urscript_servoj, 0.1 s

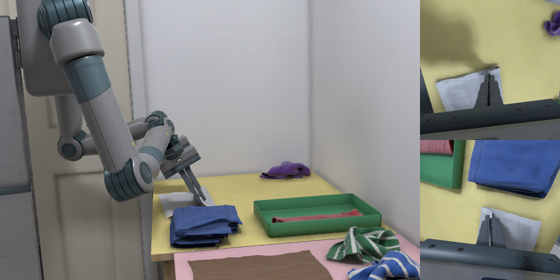R joints 13 16 -58 115 -6 -98 -23, 449 -57 812, 44 -8 -90, -89 14 -44, 4. L joints -2 16 -26 118 4 -85 -68, 482 157 811, 44 -7 -90, 89 -14 44, 2. Torso joints 866. Base. Camera 6 -1509 1267, 31 93 -17, 94 -32 -5
servoj([0.2207, 0.2759, -1.0178, 2.0058, -0.0976, -1.7150, -0.3977]) # right
rq_move(247) # right
servoj([-0.0334, 0.2740, -0.4554, 2.0676, 0.0683, -1.4795, -1.1919]) # left
rq_move(251) # left
set_torso([0.866])
set_base([0.000, 0.000, 0.0000])

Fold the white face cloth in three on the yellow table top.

servoj([0.1789, 0.2858, -1.0635, 1.9906, -0.1867, -1.6602, -0.3577]) # right
rq_move(243) # right
servoj([-0.1042, 0.2905, -0.4585, 2.0649, 0.0266, -1.3647, -1.1795]) # left
rq_move(255) # left
